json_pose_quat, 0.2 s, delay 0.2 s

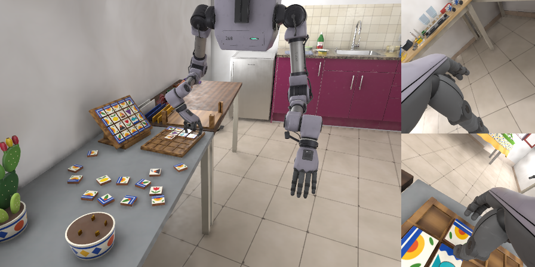R 164 -238 51, 0 -4 -100, -2 100 -4, 60, tips 15 10 124, 24 84 126, 5 85 125, -11 40 66, -27 38 59. L 518 347 84, 0 0 -100, -100 0 0, 96, tips 15 12 123, 26 -105 124, 5 -106 125, -16 -106 122, -40 -102 103. Base. Camera 1428 361 676, -83 -36 -41, -39 92 -2
{"right": {"position": [0.164, -0.238, 0.051], "rotation": [0.000, 0.009, -1.000, 0.020], "gripper": 0.060, "thumb": [0.015, 0.010, 0.124], "index": [0.024, 0.084, 0.126], "middle": [0.005, 0.085, 0.125], "ring": [-0.011, 0.040, 0.066], "little": [-0.027, 0.038, 0.059]}, "left": {"position": [0.518, 0.347, 0.084], "rotation": [0.000, -0.708, 0.707, 0.000], "gripper": 0.096, "thumb": [0.015, 0.012, 0.123], "index": [0.026, -0.105, 0.124], "middle": [0.005, -0.106, 0.125], "ring": [-0.016, -0.106, 0.122], "little": [-0.040, -0.102, 0.103]}, "base": [0.000, 0.000, 0.000]}

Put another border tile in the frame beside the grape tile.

{"right": {"position": [0.219, -0.225, 0.076], "rotation": [0.002, -0.046, -0.999, 0.003], "gripper": 0.066, "thumb": [0.015, 0.006, 0.124], "index": [0.024, 0.087, 0.126], "middle": [0.005, 0.087, 0.125], "little": [-0.027, 0.038, 0.060]}, "left": {"position": [0.518, 0.346, 0.083]}}
